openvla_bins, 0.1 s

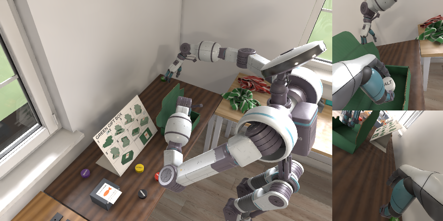R 53 -255 2061, -12 61 78, -76 45 -46, 70, tips 21 13 153, 30 103 154, 6 103 154. L 138 36 1771, 12 71 70, 11 69 -72, 43, tips 21 -24 153, 30 -88 155, 6 -88 155. Base. Camera 1361, 1 -72 -69

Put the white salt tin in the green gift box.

128 128 128 128 128 128 152 128 128 128 128 128 128 128 128 128 133 131 139 128 128 128 62 128 128 128 128 128 128 128 128 128 128 128 128
